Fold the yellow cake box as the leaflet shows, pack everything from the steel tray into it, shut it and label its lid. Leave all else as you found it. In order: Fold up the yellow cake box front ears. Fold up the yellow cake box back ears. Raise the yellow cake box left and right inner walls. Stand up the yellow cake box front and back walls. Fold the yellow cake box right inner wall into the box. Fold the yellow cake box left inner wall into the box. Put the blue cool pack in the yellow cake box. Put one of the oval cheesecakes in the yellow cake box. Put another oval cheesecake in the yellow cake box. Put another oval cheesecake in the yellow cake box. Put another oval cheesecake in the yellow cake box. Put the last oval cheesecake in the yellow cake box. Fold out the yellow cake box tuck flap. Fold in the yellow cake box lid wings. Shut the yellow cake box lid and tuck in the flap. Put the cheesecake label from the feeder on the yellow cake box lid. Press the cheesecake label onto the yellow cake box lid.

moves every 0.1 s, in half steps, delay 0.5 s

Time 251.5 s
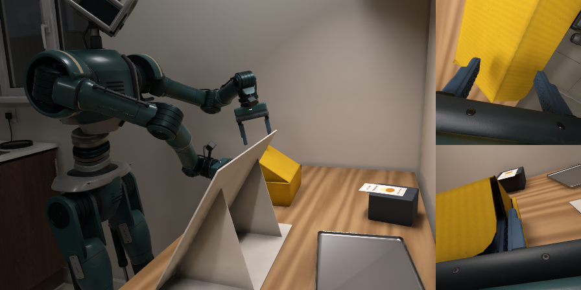C511 R527580546593506465464506407002e464531506 L532563579518598492404519520077e492532650

R501502498501500503500
R495500502
R465492515e493518491
R437488521e485538480
R445490487500502500500e480538455
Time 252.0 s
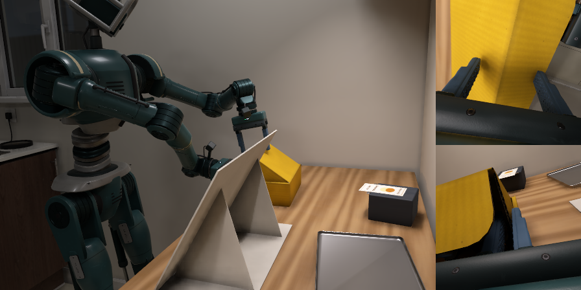C511 R527580546593506465464506407016e464531506 L530569573518598494407519532077e494534644

R467496451500500500500e480528430
R490502457499490508500e485510428
R505502483499482517500e495488441
R512500498500478520500
R511502500501476522500
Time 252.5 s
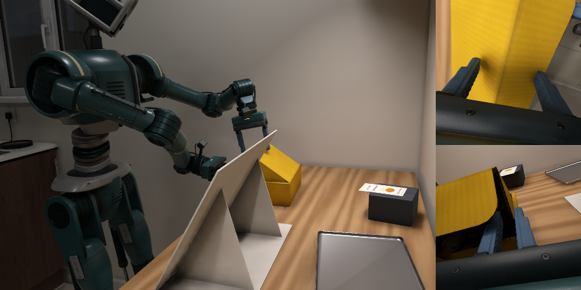C511 R518579548593508465464506407018e463535504 L530569573518598493407519532077e494535644

R511502500501476522500
R511502500501476522500
R509504499501476522500
R507508499499478522500
R504520500500484515500e498478480
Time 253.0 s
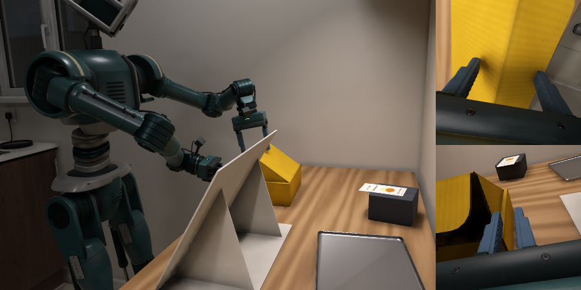C511 R517579541595520478477502403018e460536487 L530569573518598493407519532077e494535644

R504530500501490509500e499494493
R502524501
R500508500501498503500
hold
hold
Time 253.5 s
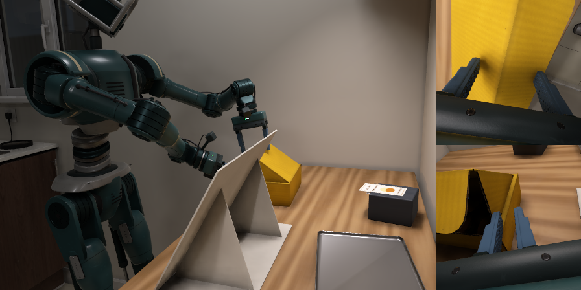C511 R519581541592539498498500400018e459526475 L530569573518598493407519532077e494535644

L504512500496500485491
L507522499491498470484
L507518499489498469500
L507512499490500472487
L508510497492500473500
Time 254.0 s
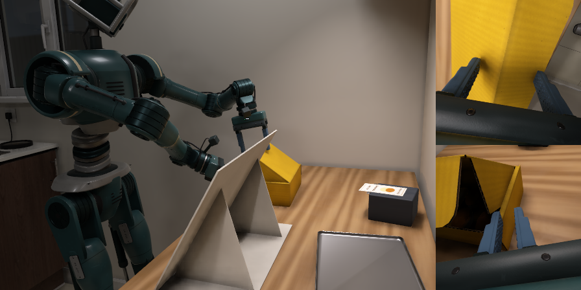C511 R520584541591542502502500400018e459525474 L530569573518598493407519532077e494535644

L510508498491500475492
L510504498491500476500
L507506499492500479500
L505504498496500485497
hold
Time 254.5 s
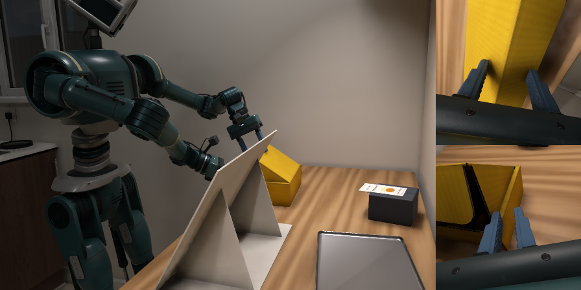C511 R520584541591542502502500400018e459525474 L531573572541590486415544529054e489537650

hold
L502512501498500495497
L499522502496500489500
L497524503
L497522503
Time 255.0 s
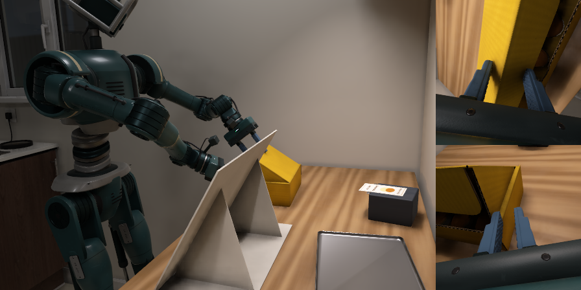C511 R520584541591542502502500400018e459525474 L533573571557580480425560526045e485539655

L497520503501500503500
L497520503502500505510
L494518504504500511500
L489516504506500516519
L489514504505500513500
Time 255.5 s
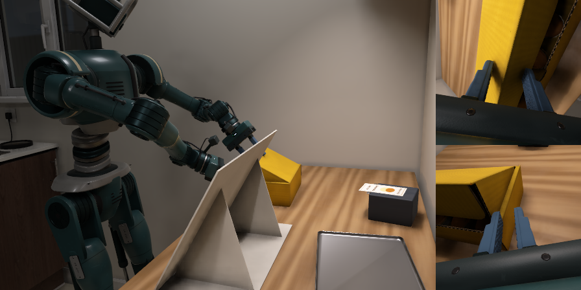C511 R520584541591542502502500400018e459525474 L532577572561576478428565525042e483541656

L488518503504500511500
L487532505
L489542504
L494548504
L497546503
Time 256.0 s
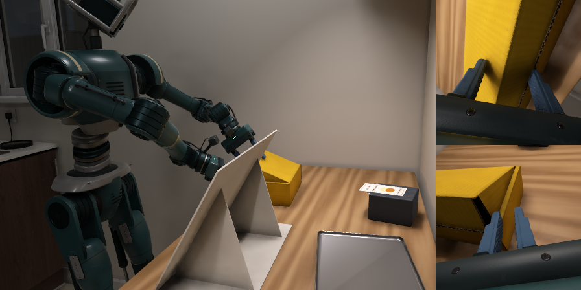C511 R520584541591542502502500400018e459525474 L529580573555581481423558527063e483541656

L499530502
hold
hold
R498490499 L500490500
R496472498497500503500 L498470499
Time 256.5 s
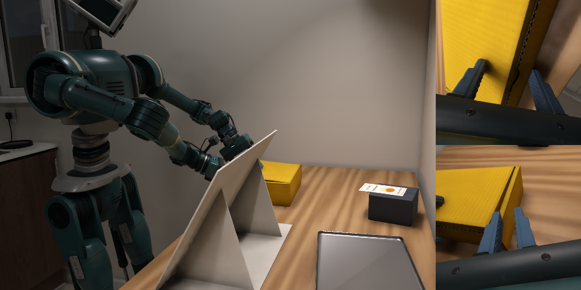C511 R520584541591542502502500400018e459525474 L527590574552583482421555528062e481544656

R491448490490492509500e503444477 L499442493
R483434479482482516500e498410460 L498426484
R471438461479478519500e483404445 L517430470
R459452448479476519500 L540442458499500502500
R456460442479476519500 L554458451
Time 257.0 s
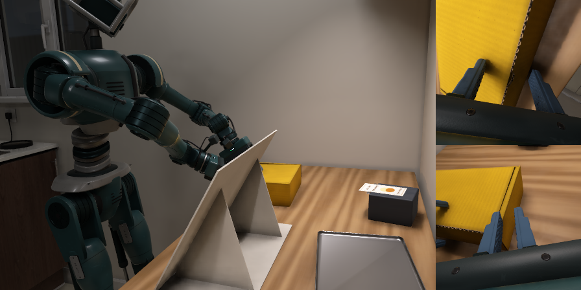C511 R520582541590543502502500400018e459525474 L527590574552584482421555528062e480544656

R454460439478478521500e448408443 L560468447
R453462438478478521500e442404453 L560472447
R456466442481478520500e437414460 L554472451
R473480462488486512500e458448477 L531482468
L509494489
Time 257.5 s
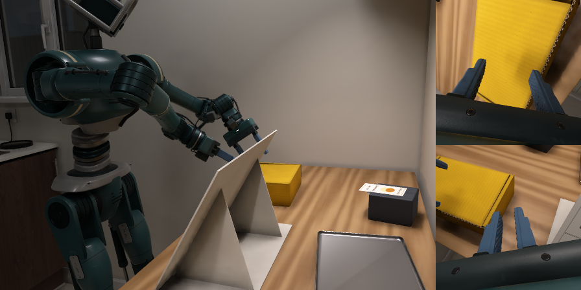C511 R512567531582557509521484404018e456504462 L532573566551584482421554528062e487541650

R500502500
hold
hold
hold
hold
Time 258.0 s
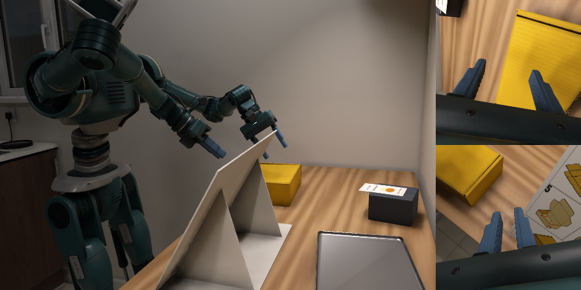C511 R502559518571570512540474412018e441483450 L545567555551584482421554528062e495539634

R501502498
hold
hold
hold
B504502500
B514508500
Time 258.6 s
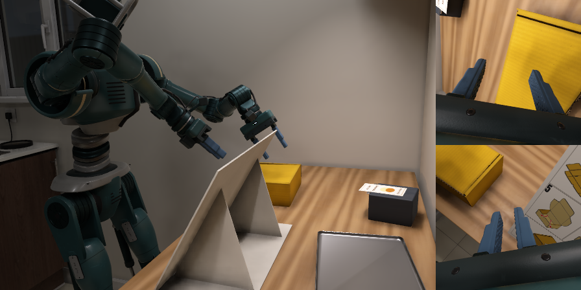C511 R502559518571570512540474412018e441483450 L545567555551584482421555528062e495539634

B527516500
B537522500
B540524501
B535521501
B524514500
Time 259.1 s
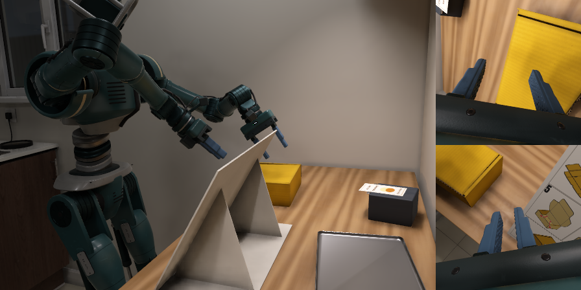C511 R503559518571570512540474412018e442483450 L546567555552584482421555528062e496539635

L496496498
hold
hold
hold
hold
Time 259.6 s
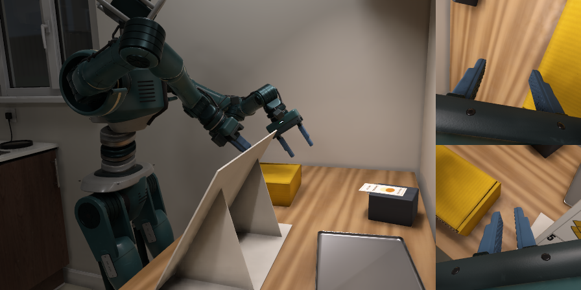C511 R525560523570570512540474412018e463483454 L568567560551584482421554527062e516539639

hold
hold
L517482486495506487500
L538470466489510476500
L550486445486512472500
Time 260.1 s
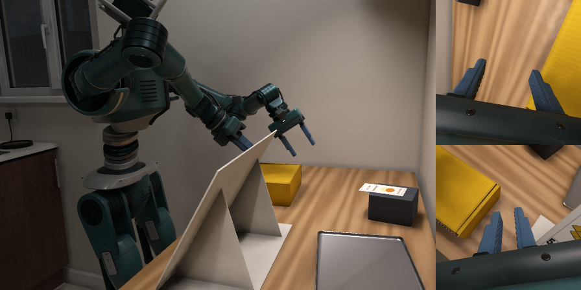C511 R526560523571570512540474412018e465483455 L569567560551584482421554527062e519539639

L551510428486512472464
L551522422487512470500
L552526420485512469500
L551526422485512469500
L549528423487512470500
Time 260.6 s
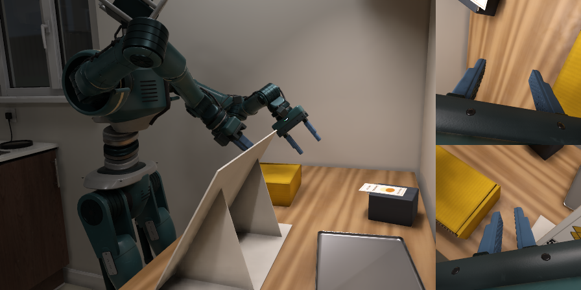C511 R526559523571570512540474412018e465483455 L574563555560576475429565528062e519538639

L549540432487512470500
L545548447486510472500
L525534472490508483500
L506514492
hold
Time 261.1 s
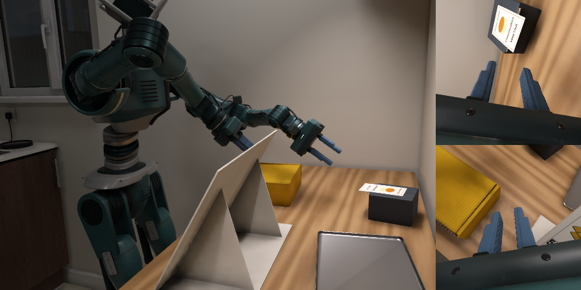C511 R526560523571570512540474412018e465483455 L589569533574553458453585525031e518544626

hold
L523532482
L545560467500502500500
L540548467
L528520480500500500474
